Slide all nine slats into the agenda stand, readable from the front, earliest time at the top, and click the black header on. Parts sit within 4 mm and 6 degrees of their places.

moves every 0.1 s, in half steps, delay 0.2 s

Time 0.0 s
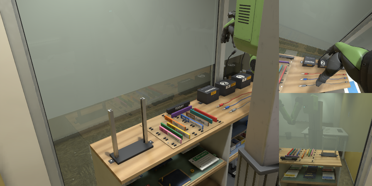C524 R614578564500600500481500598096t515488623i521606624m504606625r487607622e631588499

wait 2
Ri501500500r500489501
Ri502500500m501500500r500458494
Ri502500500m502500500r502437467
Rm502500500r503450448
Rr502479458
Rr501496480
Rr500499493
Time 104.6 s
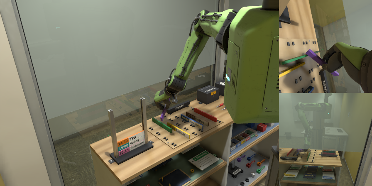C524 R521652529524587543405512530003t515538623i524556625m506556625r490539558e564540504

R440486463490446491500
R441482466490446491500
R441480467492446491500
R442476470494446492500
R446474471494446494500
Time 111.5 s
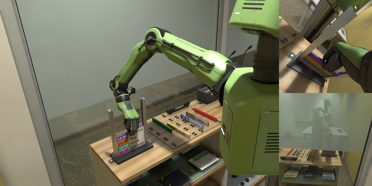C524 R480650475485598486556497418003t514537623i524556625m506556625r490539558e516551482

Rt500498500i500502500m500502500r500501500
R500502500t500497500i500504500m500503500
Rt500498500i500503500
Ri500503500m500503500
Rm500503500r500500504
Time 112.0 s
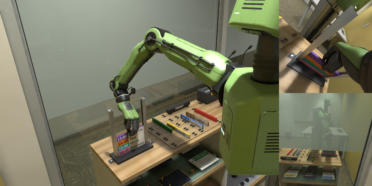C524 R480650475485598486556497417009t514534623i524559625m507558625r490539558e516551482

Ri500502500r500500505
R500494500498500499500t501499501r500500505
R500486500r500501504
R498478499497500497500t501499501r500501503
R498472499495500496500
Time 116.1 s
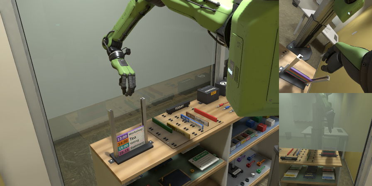C524 R481601471489598481560491420015t515532625i524562625m507562625r490540566e519506480

B482500518
R491504503
hold
hold
hold
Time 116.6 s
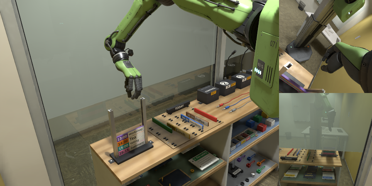C524 R485600464490598481565492424015t515532625i524562625m507562625r490540566e521506475

hold
hold
hold
hold
hold
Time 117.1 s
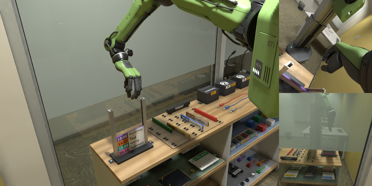C524 R486600464490598481564492424015t515532625i524562625m507562625r490540566e521506475

hold
R517500507495508496500
R532506518489516495500
R555516533482528490500
R573526543476538489500
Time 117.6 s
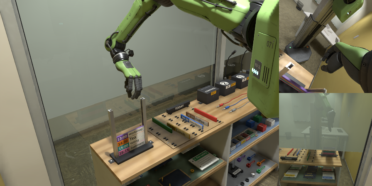C524 R488600466491597478560488421015t515532625i524562625m507562625r490540566e525508479

R580540547477544487500
R577550544481546488500
R569560540486548490500
R563568540492550491500
R559576541498550493500
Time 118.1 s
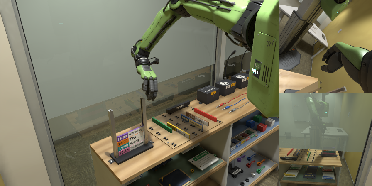C524 R507611477488593464523468408015t515532625i524562625m507562625r490540566e547522496

R556580542502550492500
R554582542507550492500
R550580542511550493500
R547580544512550493500
R547578544515548492500
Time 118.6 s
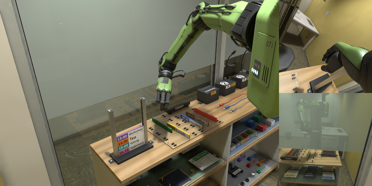C524 R522632488480594474478470407015t515532625i524562625m507562625r490540566e570537502

R548578542517548493500
R547574539517548491500
R543572536517548491500
R541568531515548492500
R533556523512540493500
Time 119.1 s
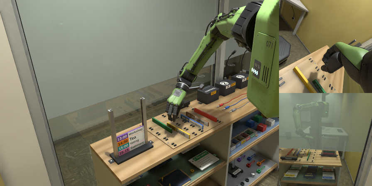C524 R534652500481598497438485423015t515532625i524562625m507562625r490540566e588548500

R525542514510530495500
R514526508507518498500
R505514504502510499500
hold
R500500500
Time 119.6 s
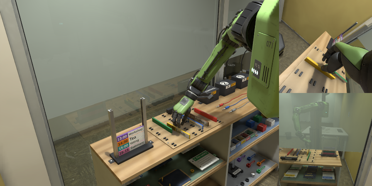C524 R541662504485598509420493440015t515532625i524562625m507562625r490540566e597554497

R500500500
hold
hold
R498500499502500501500
hold
R498498499
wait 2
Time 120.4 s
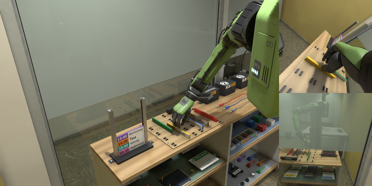C524 R540662504485598509420493440015t515532625i524562625m507562625r490540566e597554497

R500500500
hold
R500510500e500510500
R500524500e500526500
R500538500e500538500
R498538499e498538501
R498528499e498528501
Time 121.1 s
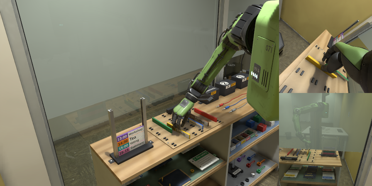C524 R540666504485598509420493441015t515532625i524562625m507562625r490540566e597559497

hold
hold
hold
hold
hold
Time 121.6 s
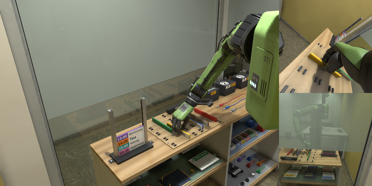C524 R540670504485598509420493441015t515532625i524562625m507562625r490540566e597562497

Rt500506500i500496501m500496501
hold
Rt500506500i500495500m500495500
Rt500506499i500493499m500494499
Rt500501499m500499499
Rt500507498i499497499m499498499
Rt501513496i498496498m499496498r500501498
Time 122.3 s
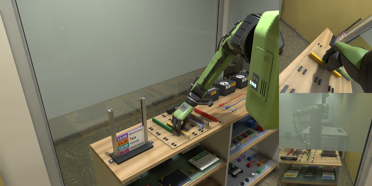C524 R540670504485598509420493441005t515537625i525556626m507557626r490540566e597562497

Rt502518494i498495498m499493497r500500497
Rt502516494i498493497r500500497
Rm500492496r500500497
Ri499492497r500500497
Rr500500497
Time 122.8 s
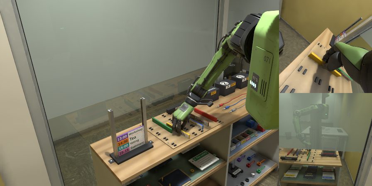C524 R540670504485598509420493441003t515539624i524557626m506557625r490540563e597562497

hold
R500496500r500501497
R500484500e500484500
R500468500e500468500
R501454498r500501498e498456501
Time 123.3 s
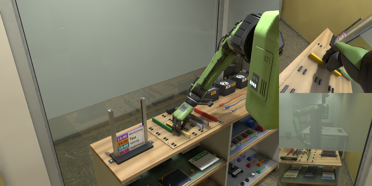C524 R540669504485598509420493441003t515539624i524556625m507557625r490541558e597561497

R501452498e500452500
R502460499e500460500
R502476499e500476500
R500492500
hold
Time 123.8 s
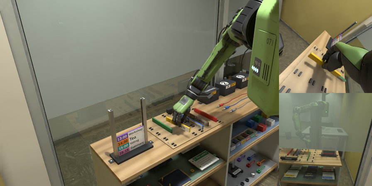C524 R540659504485598509420493441003t515539624i524556625m507557625r490542556e597551497

hold
hold
hold
Rt503515495m499492497r500499501
hold
Rt502515495r500499501
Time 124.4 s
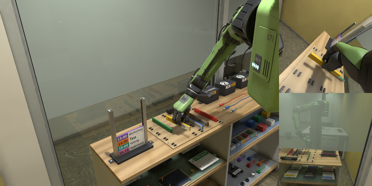C524 R540659504485598509420493441003t515538624i524556625m507557625r490542556e597551497

Rr500498501
hold
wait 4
R488482507499490502500
R473462515497480503500
R449438522496466507500
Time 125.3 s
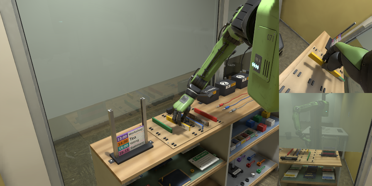C524 R540659504485598509420493440003t515538625i524556625m507557626r490539557e596550497

R435418522495456509500
R426406517496452507500
R426402509496452505500
R425402498498450506500
R424404488501450504500
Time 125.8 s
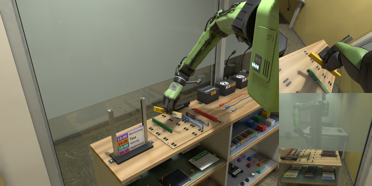C524 R523637509477597498450486415003t515538625i524556625m507557626r490539557e577538502

R423408479501450504500
R425410471503448503500
R426412461503448503500
R427414451504448501500
R432420442504448501500
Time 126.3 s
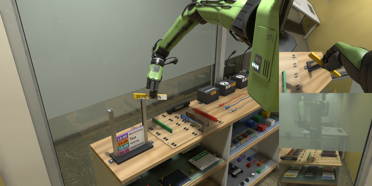C524 R505615504477597489490487401003t515538625i524556625m507557626r490539557e554523498

R436424437504448501500
R442430430504448499500
R447436426504448499500
R457446428502454499500
R468458440502464499500
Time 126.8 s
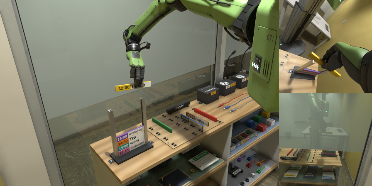C524 R488595488483597483537491407003t515538625i524556625m507557626r490539557e532509486

R483476466501480498500
hold
hold
hold
R500502500500500500500
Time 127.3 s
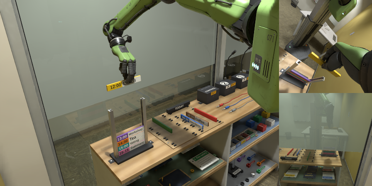C524 R482588478488598482556491417003t515538625i524556625m507557626r490539557e525504479

R499510498e500510500
R499524498e500526500
R500542500e500540500
R499552502e500548500
R500556500e498550499
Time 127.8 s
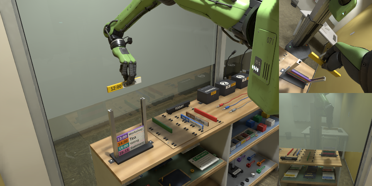C524 R482591477488598482556492417003t515538625i524556625m507557626r490539557e525509479

R500552500e500548500
R498542499e500544500
R498526499e502534501
hold
hold
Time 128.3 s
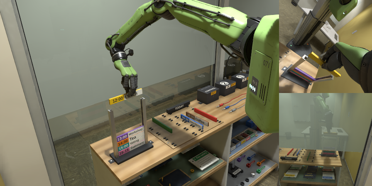C524 R482605478488598482556492417003t515538625i524556625m507557626r490539557e525521479

hold
hold
hold
R502504499
R502508499
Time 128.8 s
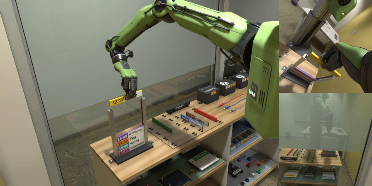C524 R482605477488598482556492417003t515538625i524556625m507557626r490539557e525522479

R502512499502500501500
R501514498
R501516498502500501500
R501518498503500503500
R501520498
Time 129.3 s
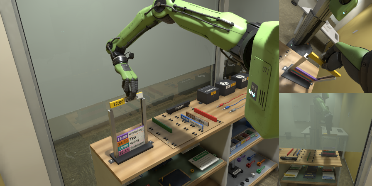C524 R483608477488598483556492417003t515538625i524556625m507557626r490539557e524523479

R500518500504500501500
R500512500502500501500
R500506500
hold
hold
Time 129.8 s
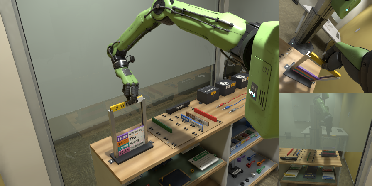C524 R483612477487598485556495417003t515538625i524556625m507557626r490539557e524524479

hold
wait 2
R501504498
R501512498e500514500
R500528500e500528500
R498540499e498542499
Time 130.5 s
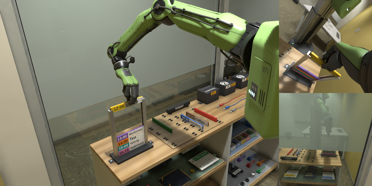C524 R483613477486598485556495417003t515538625i524556625m507556625r490539557e524525479

R498552499e498546499
R498556499e498550499
R500554500e498548499
R498550499e498546499
R498548499e500546500
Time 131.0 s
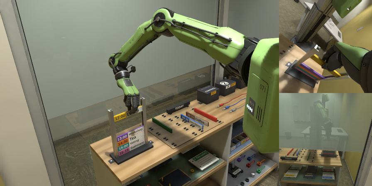C524 R483626477486598485556495417003t515538625i524556625m507556625r490539557e524537479

R498546499e500546500
R498546499e500546500
R498546499e500546500
R498544499e500544500
R498534499e502542501
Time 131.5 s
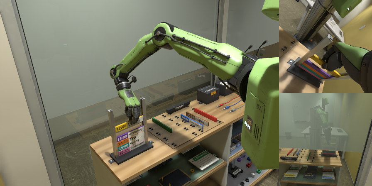C524 R483639477486598485556496417003t515538625i524556625m507556625r490539557e524549479

R498520499e502526501
R500508500
hold
hold
hold
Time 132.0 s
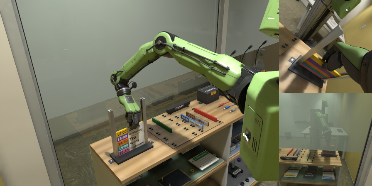C524 R483643477486598485556495417003t515538625i524556625m507556625r490539557e524555479

Rt502513496i499494498m499494497r500499501
Rt501506498i499497499m500497499r500499500
Rt500499500i500501500m500501500r500501500
Rt500498500i500502500m500502500r500501499
Rt500497500i500503500m500503500
Rt500497500i500504500m500504500
Rt500496500i500504500m500504500r500500504
Rm500502500r500500505
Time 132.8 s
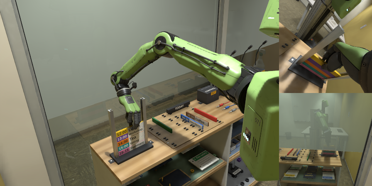C524 R483644477487598485556495417010t515534625i524559625m507560626r490540557e524556479

Ri499501500r500500507
Rr500501505
hold
R500494500
R500486500498500499500r500500501
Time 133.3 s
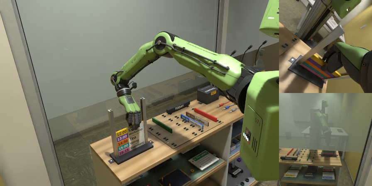C524 R483644477487598485556495417015t515532625i524562625m507562626r490540565e524556479

R500478500497500497500
R500472500497500497500
R500472500497500497500
R500476500
R500484500498500499500
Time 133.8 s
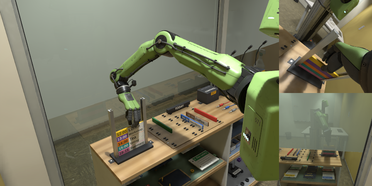C524 R483639477488598483556492417015t515532625i523562625m507562626r490540566e525554479

hold
hold
hold
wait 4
R494498505501508504500
R486494510503520509500
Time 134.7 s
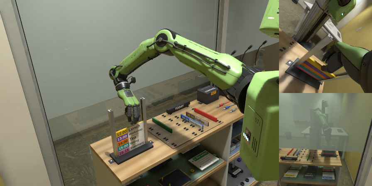C524 R483636477489598481556491417015t515532625i523562625m507562626r490540566e525553479

R480486519504534516500
R472482525502544520500
R470482529501548519500
R472484531497550518500
R476486532492552514500
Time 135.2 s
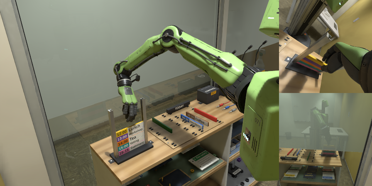C524 R477633482473596489533498405015t515532625i523562625m507562626r490540566e536551486

R483490535488552511500
R495500538483550507500
R508512544478548504500
R530532553474544496500
R551548559472538489500
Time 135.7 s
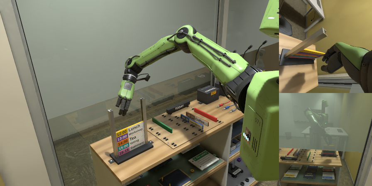C524 R472631491461592494488489401015t515532625i523562625m507562626r490540566e551558495

R571560561474530484500
R585562559479522481500
R594558556483514480500
R599552551485510481500
R604546550487508481500
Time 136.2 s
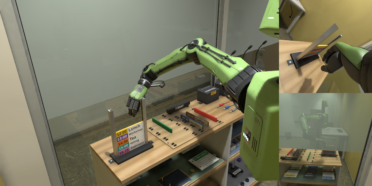C524 R489645506469594483458471414015t515532625i523562625m507562626r490540566e563574501

R606540549491506483500
R609532546493504483500
R612524544493506483500
R614518545494506484500
R614512543496508484500
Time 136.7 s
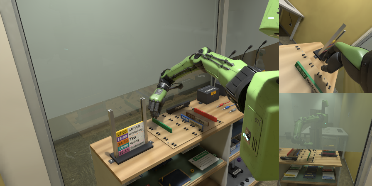C524 R518656519482595475448469420015t515532625i523562625m507562626r490540566e571583502

R614506543498508487500
R617502542502510488500
R617500542503514489500
R614500543508518488500
R614504543512522489500
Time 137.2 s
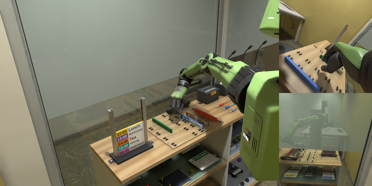C524 R549658531491596474437474426015t515532625i523562625m507562626r490540566e581589501

R610508544515526492500
R591512538514526494500
R567514529514524496500
R540512520509516497500
R520508510505510497500
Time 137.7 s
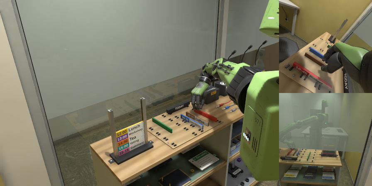C524 R576660542493599486421486440015t515532625i523562625m507562626r490540566e592595499

R507502504502504499500
hold
hold
hold
hold
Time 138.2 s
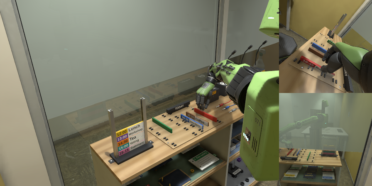C524 R580662544494599490417489445015t515532625i523562625m507562626r490540566e593596499

R500500500
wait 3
R498510499502500501500
R498518499504500499500
R500522500504500499500
R500522500504500499500
R501520498504500499500
R501518498504500499500
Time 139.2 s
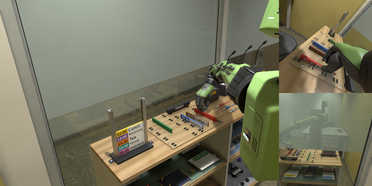C524 R580666544494600493417491444015t515532625i523562625m507562626r490540566e594596499

R500514500
R500510500502500501500
hold
hold
R500500500
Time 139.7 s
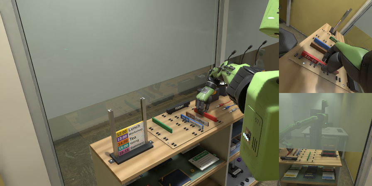C524 R580669544494600495417493444015t515532625i523562625m507562626r490540566e595597498

hold
Rt500506500i500496500m500495500
Ri500495500m500494500
Rt500507500i500495500m500494500
Rt500506500i500495500m500494500
Rt500501499i500494500m500499499
Rt501507497i500497499m499496498
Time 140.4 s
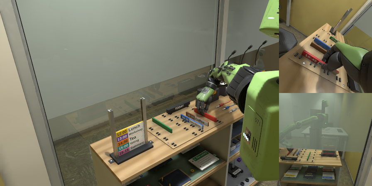C524 R580669544494600495417493444005t515537626i524557626m507556626r490540566e595597498

Rt501513495i499496498m499494497r500500497
Rt502519494i498495497m499493497
Rt502517494i498494497r500500497
R500494500i498493497m499492496r500500497
R500486500499500502500
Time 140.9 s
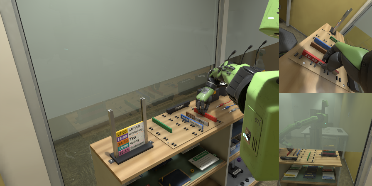C524 R580669544494600495417493444003t515538625i523557626m506556626r490540563e595597498

R500478500497500503500t501515495i499492497r500500497
R500472500496500505500
R500466500496500505500r500501497
R500466500496500505500
R500468500496500505500
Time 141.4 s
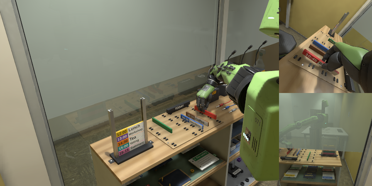C524 R580663545491599492418488444003t515538625i524556625m506556626r490541558e594597498

R501474498497500503500r500501498
R501484498
hold
R500498500500500500500
hold
